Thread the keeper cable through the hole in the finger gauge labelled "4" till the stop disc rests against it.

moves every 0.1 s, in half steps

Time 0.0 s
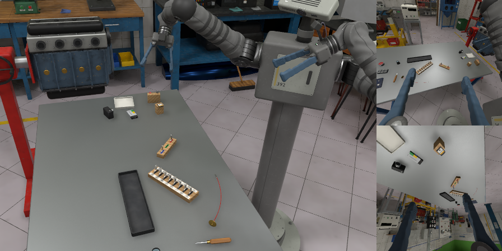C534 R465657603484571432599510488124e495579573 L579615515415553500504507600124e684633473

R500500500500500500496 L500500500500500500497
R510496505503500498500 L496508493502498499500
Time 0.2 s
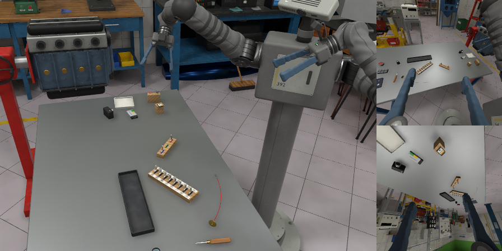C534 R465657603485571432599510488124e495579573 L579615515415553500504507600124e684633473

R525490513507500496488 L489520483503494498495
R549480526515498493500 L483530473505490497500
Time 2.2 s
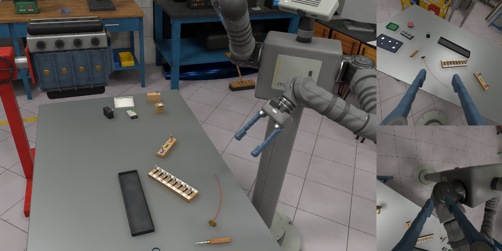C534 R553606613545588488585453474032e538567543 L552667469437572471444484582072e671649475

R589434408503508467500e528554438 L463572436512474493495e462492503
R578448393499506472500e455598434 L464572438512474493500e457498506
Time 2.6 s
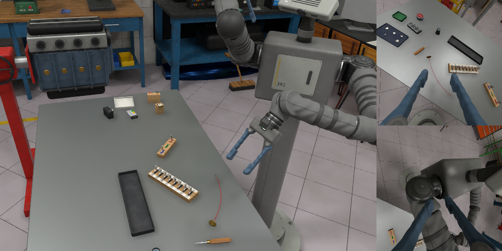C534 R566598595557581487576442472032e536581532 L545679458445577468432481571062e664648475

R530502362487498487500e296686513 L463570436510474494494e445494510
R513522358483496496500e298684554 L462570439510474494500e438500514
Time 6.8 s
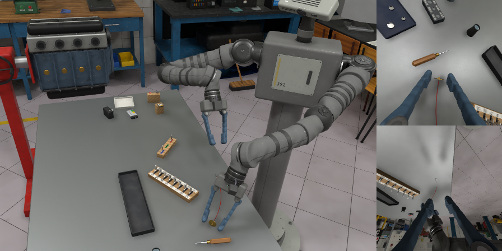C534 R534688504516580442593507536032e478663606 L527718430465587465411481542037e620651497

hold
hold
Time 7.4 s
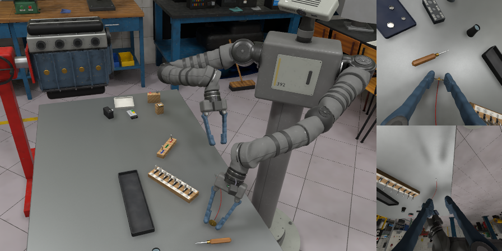C534 R534689503516580442593507536032e478663606 L527717430465587464411481542027e620652496

R498524497 L520444506496490500500e557476451
R500534496 L531420512494486501500
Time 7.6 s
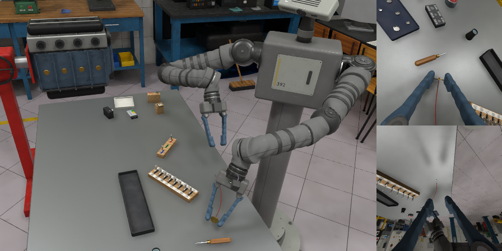C534 R534691503516580442593507536032e478663606 L528712430465586462410481539027e624651493

R500546496 L540404520494482501500
R499556494 L546396528492480502500e570426445
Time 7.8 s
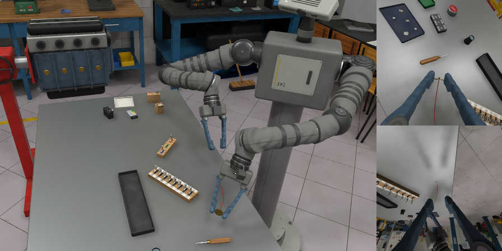C534 R534695503516580442593507536032e478665607 L532704432467584458408481535027e631647487

R497562495 L545392538492478502500
R497564495 L544394548492476502500e547404469
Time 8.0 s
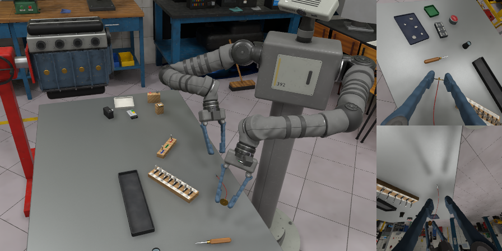C534 R534700502517580442593507536032e479667608 L535695435468582453406481530027e637641483

R498558497 L541402555492476502500e533402482
R498548497 L536410555491476501500
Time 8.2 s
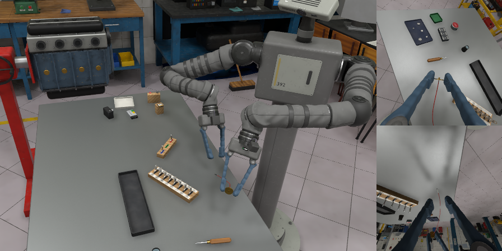C534 R534705502517580442593507536032e480669609 L539687440471581449405480524027e640633481

R498536497 L528430549493480500500
R499524498 L520450537497486499500e502442503
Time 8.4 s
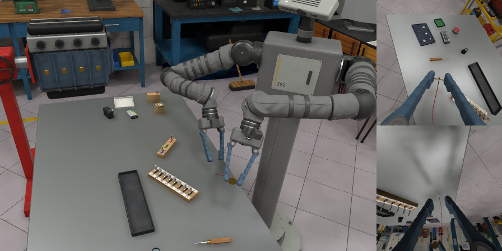C534 R533708502516580442593507536032e481670610 L541681444474579445404481519027e642626481

R499514498 L511472521
L504486510500496500500
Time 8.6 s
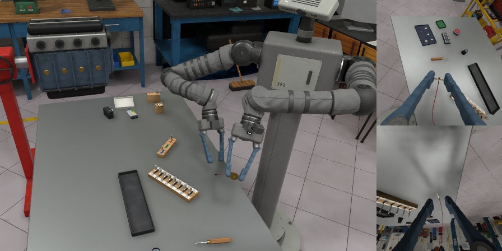C534 R533709501516580442593507536032e481671610 L542679446475580445403481517027e642622481

hold
L500498500
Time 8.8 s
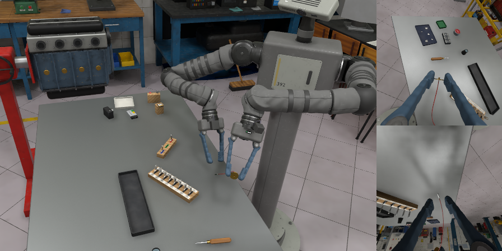C534 R533709501516580442593507536032e481671610 L542679446475580445403481516027e642621481

hold
hold
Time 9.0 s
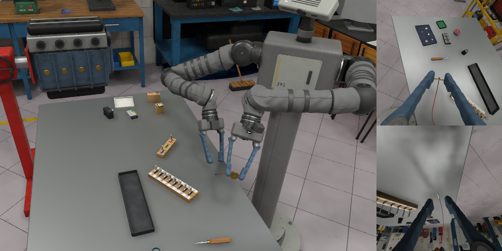C534 R533709501516580442593507536032e481671610 L542678446475579445403481516027e642621481

hold
hold
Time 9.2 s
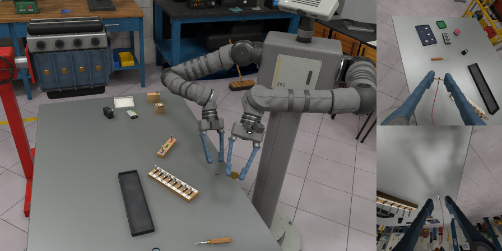C534 R533709501516580442593507536032e481671610 L542678446475579445403481516027e642621481

hold
hold
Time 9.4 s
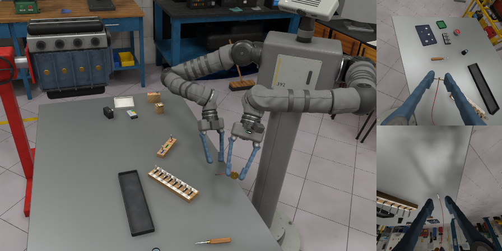C534 R533709501516580442593507536032e481671610 L542678446475579445403481516027e642621481

R505500485497498499497
R512500469493498497492
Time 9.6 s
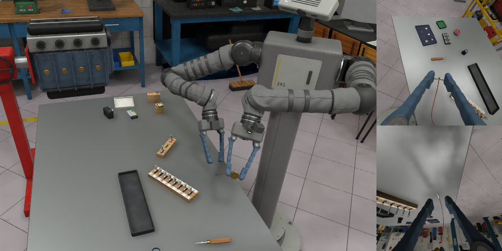C534 R534709500517579442593507536030e481671610 L542678446475579445403481516027e642621481

R521498447488496496500
R526498432484494493500
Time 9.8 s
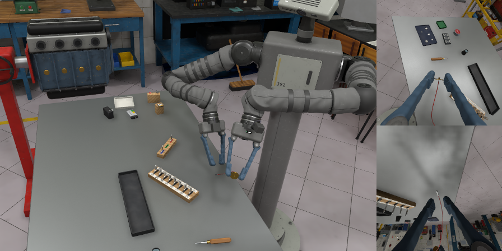C534 R535709496519577439593507537024e482674608 L542678446475579445403481516027e642621481

R526506432487494494500
R522516444
